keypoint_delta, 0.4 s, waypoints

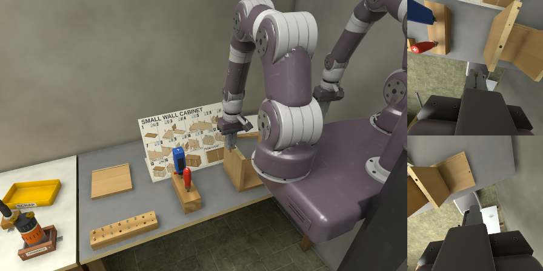R 477 536 908, 0 100 0, 98 0 18, 0. L 94 592 781, 0 100 0, 93 0 37, 6. Base. Camera 1659, -1 57 82, 100 2 0

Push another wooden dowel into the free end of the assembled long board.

R498500498500500500500500500 L498500498494500498506500502 B507458500
